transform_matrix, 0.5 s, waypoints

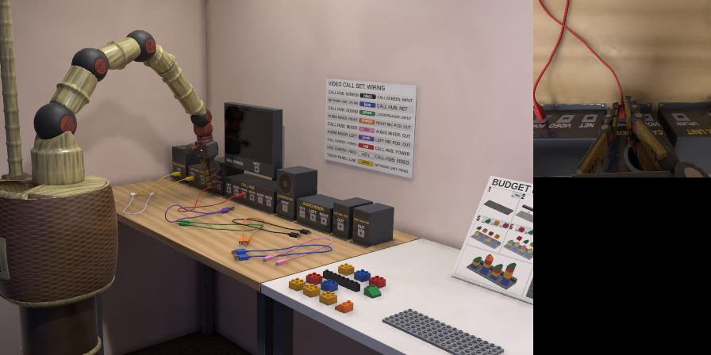R 741 128 855, 17 -2 -98, 6 100 -1, 11. Base. Camera -859 -1936 1451, 66 72 -21, 74 -68 0
matrix: -0.983 0.058 0.173 0.741 0.056 0.998 -0.017 0.128 -0.174 -0.007 -0.985 0.855; gripper: 0.011
base: 0.000 0.000 0.000

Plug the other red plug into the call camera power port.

matrix: -0.981 0.059 0.187 0.742 0.057 0.998 -0.016 0.128 -0.188 -0.005 -0.982 0.854; gripper: 0.000
